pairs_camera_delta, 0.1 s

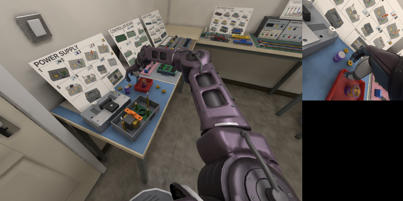R -106 -115 684, 1 70 72, -93 -26 27, 39, tips 12 14 104, 20 65 105, 5 65 106, -8 34 53, -18 33 48. Base. Head -31 46. Camera 484, 0 -70 -72

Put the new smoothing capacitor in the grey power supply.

position x=-32 y=+16 z=-13 rotation rx=-0.1 ry=+0.0 rz=+0.7 grip=+1 thumb thumb_x=+0 thumb_y=+0 thumb_z=+0 index index_x=+0 index_y=+0 index_z=+0 middle middle_x=+0 middle_y=+0 middle_z=+0 ring ring_x=+0 ring_y=+0 ring_z=+3 little little_x=+1 little_y=+0 little_z=+1 | base forward=+0 left=+0 turn_left=+0.0
